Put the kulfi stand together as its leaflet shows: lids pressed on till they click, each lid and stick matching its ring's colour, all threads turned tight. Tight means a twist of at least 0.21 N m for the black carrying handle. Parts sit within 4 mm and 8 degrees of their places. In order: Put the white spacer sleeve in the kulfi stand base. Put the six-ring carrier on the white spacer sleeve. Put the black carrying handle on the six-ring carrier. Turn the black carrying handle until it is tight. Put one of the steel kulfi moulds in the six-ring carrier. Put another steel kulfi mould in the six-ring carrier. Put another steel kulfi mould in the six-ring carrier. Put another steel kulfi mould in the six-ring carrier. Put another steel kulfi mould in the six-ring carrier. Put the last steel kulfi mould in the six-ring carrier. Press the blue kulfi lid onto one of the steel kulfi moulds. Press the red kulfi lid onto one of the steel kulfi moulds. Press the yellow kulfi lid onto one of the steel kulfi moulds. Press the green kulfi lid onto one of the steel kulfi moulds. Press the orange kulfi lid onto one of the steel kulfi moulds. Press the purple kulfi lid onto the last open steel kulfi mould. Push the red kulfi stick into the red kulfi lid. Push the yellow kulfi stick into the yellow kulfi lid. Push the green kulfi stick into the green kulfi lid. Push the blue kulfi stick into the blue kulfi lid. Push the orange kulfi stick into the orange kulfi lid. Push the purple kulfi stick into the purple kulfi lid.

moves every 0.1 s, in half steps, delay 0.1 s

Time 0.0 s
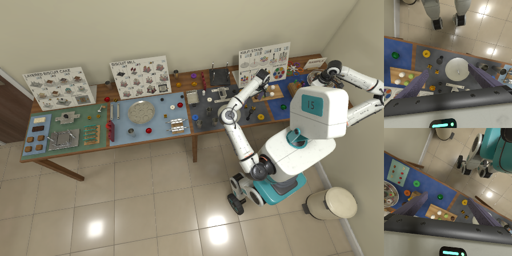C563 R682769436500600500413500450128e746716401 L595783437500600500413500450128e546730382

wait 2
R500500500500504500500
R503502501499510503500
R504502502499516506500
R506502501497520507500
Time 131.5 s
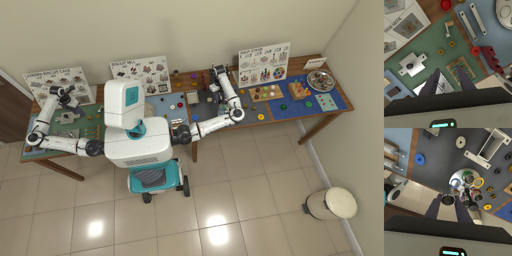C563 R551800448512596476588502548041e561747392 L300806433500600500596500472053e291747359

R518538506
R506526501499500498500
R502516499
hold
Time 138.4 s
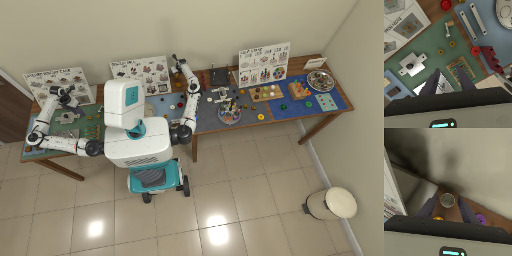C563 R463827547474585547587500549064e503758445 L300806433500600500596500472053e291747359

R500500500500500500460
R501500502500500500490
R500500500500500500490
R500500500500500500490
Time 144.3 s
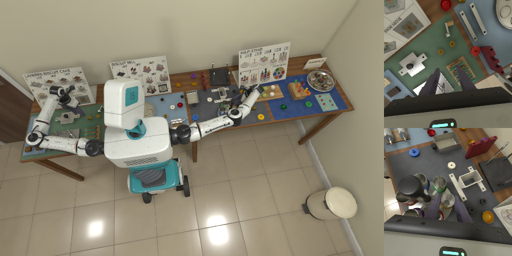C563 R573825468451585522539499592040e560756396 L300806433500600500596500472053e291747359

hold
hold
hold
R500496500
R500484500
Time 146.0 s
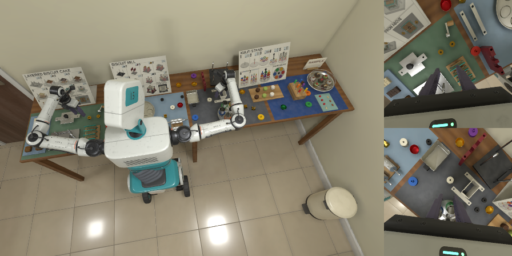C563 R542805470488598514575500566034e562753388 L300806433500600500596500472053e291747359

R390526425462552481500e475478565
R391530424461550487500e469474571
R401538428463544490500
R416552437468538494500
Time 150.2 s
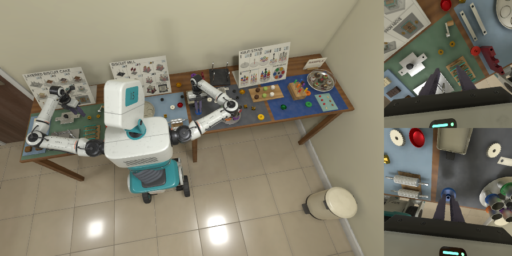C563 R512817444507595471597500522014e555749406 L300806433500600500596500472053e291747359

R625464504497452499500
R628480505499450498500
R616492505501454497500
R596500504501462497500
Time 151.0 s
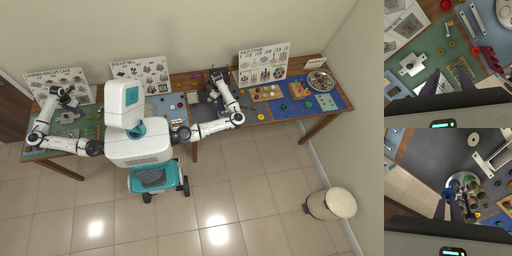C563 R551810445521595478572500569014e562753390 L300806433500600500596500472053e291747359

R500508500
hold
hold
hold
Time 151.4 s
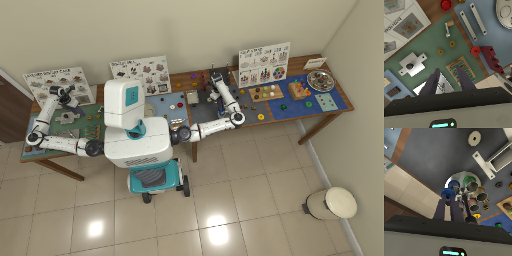C563 R551812445521595478572500570014e562753390 L300806433500600500596500472053e291747359

hold
R512502511
R521508522
R517518520
R509526511
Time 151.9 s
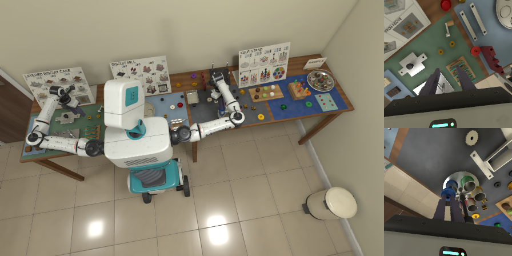C563 R554813448521595478572500570014e561753392 L300806433500600500596500472053e291747359

R505524504
R501520502
R500518500
R500518500
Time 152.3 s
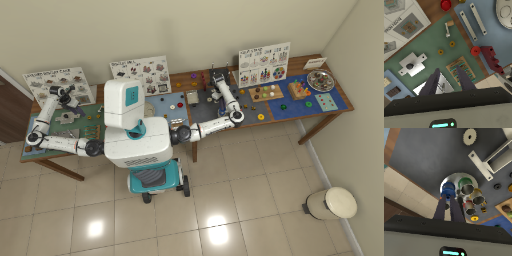C563 R555818449521595478572500570014e561754392 L300806433500600500596500472053e291747359

R500518500
R500524500
R500524500
hold
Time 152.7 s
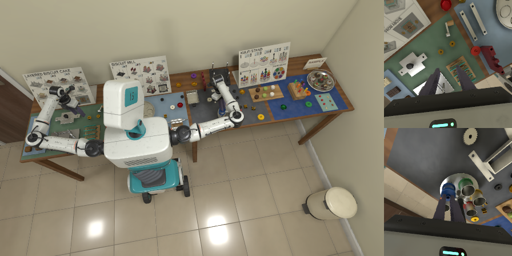C563 R555819449522595478572499570014e561754392 L299807433500600500596500472053e291747359

hold
R500512500 L514502500500512500482
R500502500501500502512 L531504500500528500500
R500498500 L552508496500550500500
R500496500 L570514492500568500500
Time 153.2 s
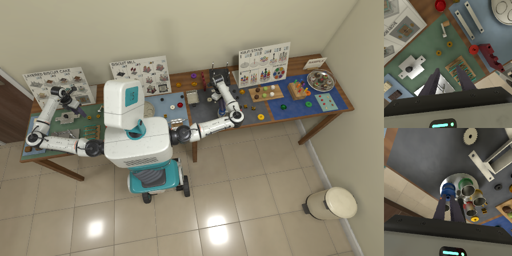C563 R555819449522595478572500570014e561754392 L302807432500600500593500463053e291747358

R498486501 L584518490500580500500
R494474499 L589522492500586500500
R472468482500502500500 L586536491499584498500e504494526
R447470465500506500500 L579552491499576498500e504496526
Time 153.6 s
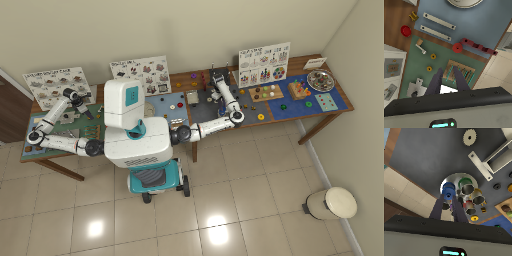C563 R554816449522595479572500570026e561754392 L320811431499600501556501417035e292748361

R423476449500510500500 L559568492499558498500e504506526
R405480439498512501500 L537574496499536498500e502510518
R398480434498512501500 L520562497501518497500
R399482433498514501500 L507544500
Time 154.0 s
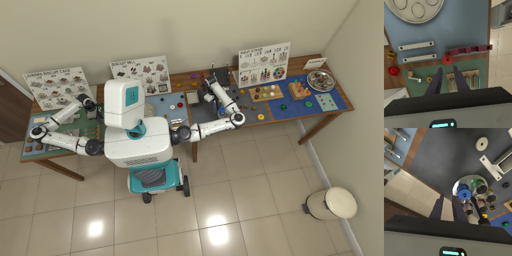C563 R539810439520595478576499565026e562754389 L333825429499600500515500401035e293748367

R411484440498512501500 L500526500
R424488450497510502500e492486517 L500514500500500500500
R446492463497508502500e492484514 L500506500
R466494476
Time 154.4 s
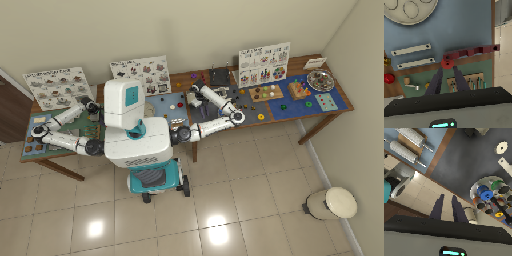C563 R519807426519595476581499559026e561752392 L334832429500600500511500401035e293749368

R484498489
R493500497498502501500
hold
hold
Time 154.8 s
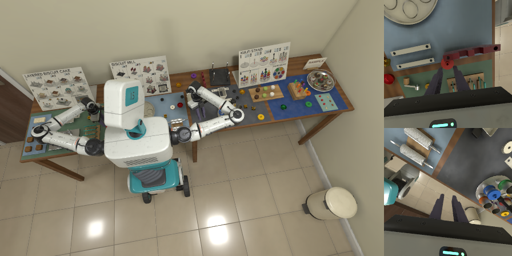C563 R515806423518595475582499557026e561751393 L334832429500600500511500401035e293749368

hold
L507510500
L514522503
L514532503
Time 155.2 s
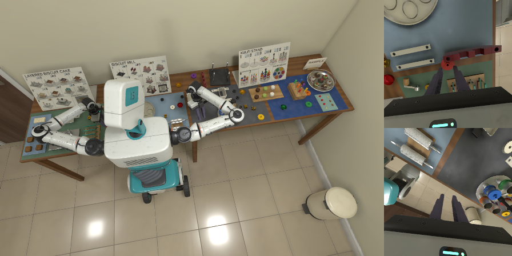C563 R514806423518595475582500557026e561751393 L335834429500600500512500401035e293750368

L511536503
L507530500
L502520499
hold
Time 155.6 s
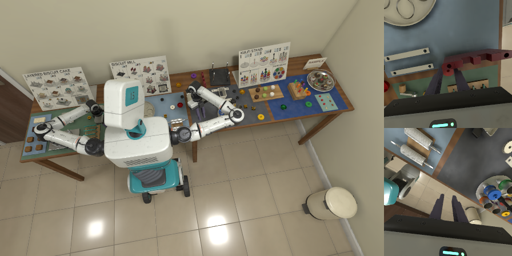C563 R514806423518595475582500557026e561751393 L337840429500600500512500401035e294751372

L500502500
L500500500500500500466
hold
hold
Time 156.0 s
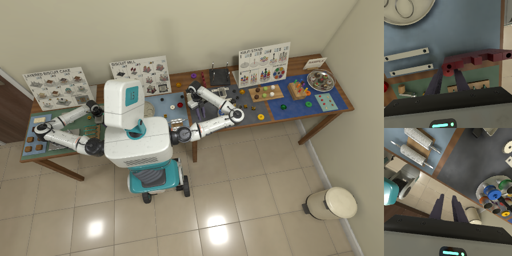C563 R514806423518595475582500557026e561751393 L337841429500600500512500401031e294751372

hold
hold
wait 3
L497488499
L492474498
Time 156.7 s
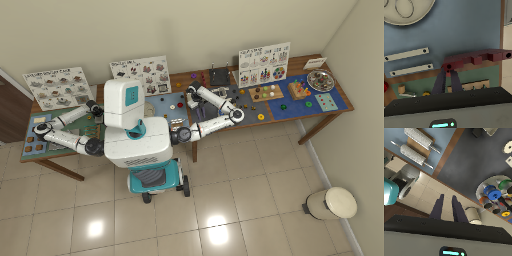C563 R514806423518595475582500557026e561751393 L337841429500600500512500401015e294751372

L487450498500498500500
L485430498500496500500
L489410497500492500500
L497396499500486500500
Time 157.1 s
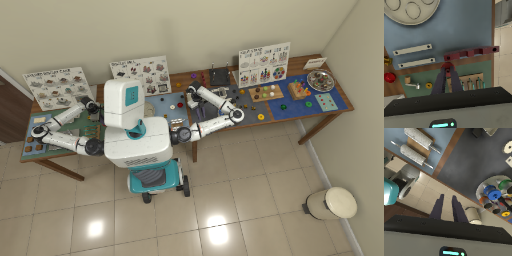C563 R514806423518595475582500557026e561751393 L334825429500600501515501401015e292749366

L515392509498476501500e506466513
L536400520498464501500e515456540
R501500502 L564432535498450501500e527450566
L585468546499442498500
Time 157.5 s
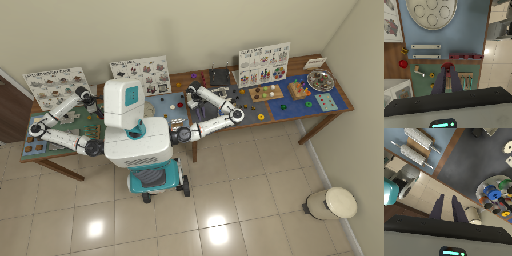C563 R515806423518595475582500557026e561751394 L342805433500600500541500409015e296740374

L585490546500446500500
L571498538502454499500
L549500526502468499500
L529500517502480499500
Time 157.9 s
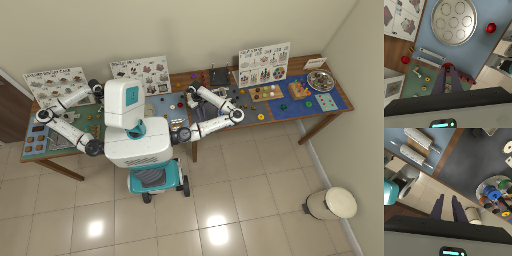C563 R515806423518595475582500557026e561751394 L357803441499600500569500428015e304735389

L514500508
hold
hold
hold
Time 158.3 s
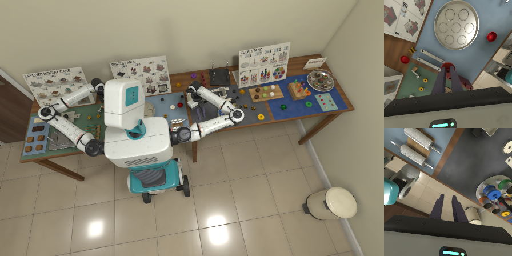C563 R515806423518595475582500557026e561751394 L359803442500600500572500431015e305734390

hold
B499500500
B491500500
L500500500 B476500500
B461500500
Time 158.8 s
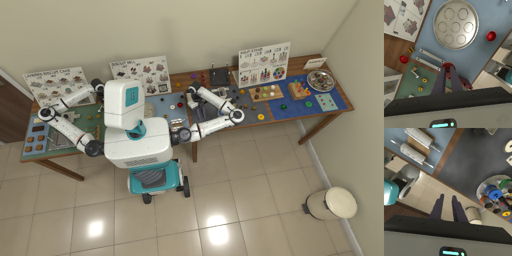C563 R515806421518595474582500557026e561751392 L359804440500600500572500431015e305734389

B451500500
B448500500
B452500500
B462500501
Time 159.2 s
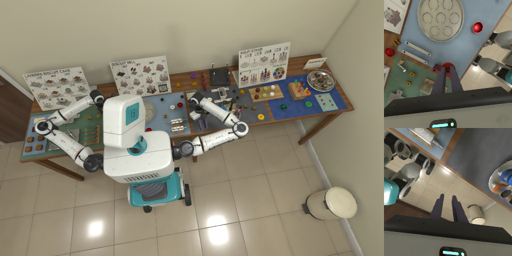C563 R519806397518595475582500557026e565751367 L363803416500600500572501431015e309734364

B477500501
B493500499
B502500494
B503500488
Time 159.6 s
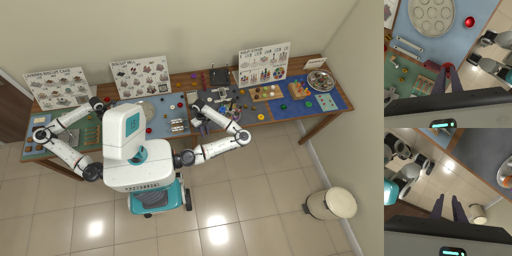C563 R520806391518595475582500557026e566751361 L364803410500600501572501431015e310734358

B501500482
B499500475
R502500499 L501500502 B499500468
B499500462
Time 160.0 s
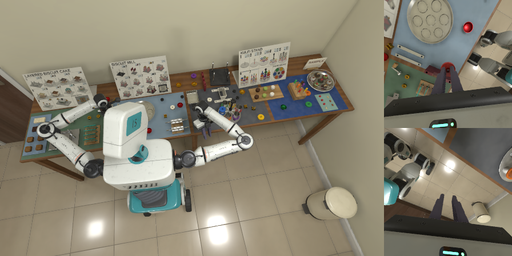C563 R524806386516595474586500551026e568751355 L370803415500600500567500426015e312734365

B500500457
B500500451
R499500498 B500500445
L502500499 B500500440
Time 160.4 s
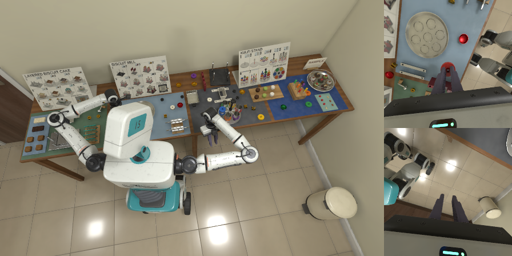C563 R533806372512595472592500539026e572751337 L385803423500600500556500417015e320734381

R502500499 B500500436
B500500432
L501500502 B500500428
B500500425
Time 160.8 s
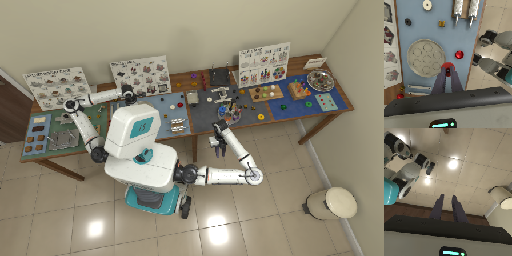C563 R543806351506595470598500519026e573751309 L408803431500600500538500408015e335734402

B500500422
B500500420
R499500498 B500500418
B500500418
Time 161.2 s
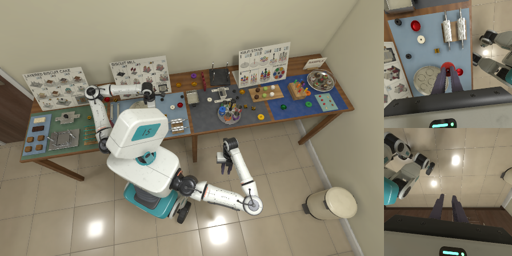C563 R549806320498595469600500492026e565751268 L441803434500600500512500401015e366734428

B500500417
B500500417
B500500418
B500500420
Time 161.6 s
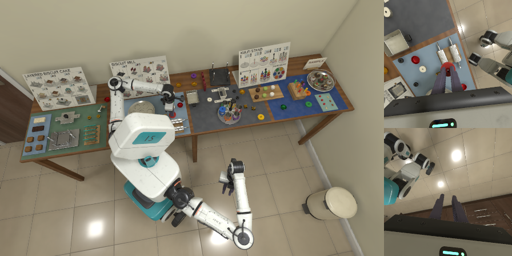C563 R547806294491595471595500470026e554751243 L467803429500600500489500401015e389734439

B500500421
B500500423
L500498500499500498500 B500500426
B500500430
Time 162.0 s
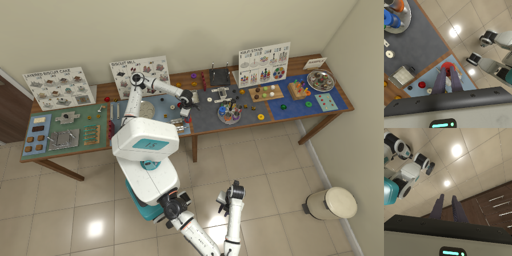C563 R537806265483595474584500445026e527751211 L496803416500600500463500407015e428734447

B500500433
B500500438
B500500443
R501500502 B500500448
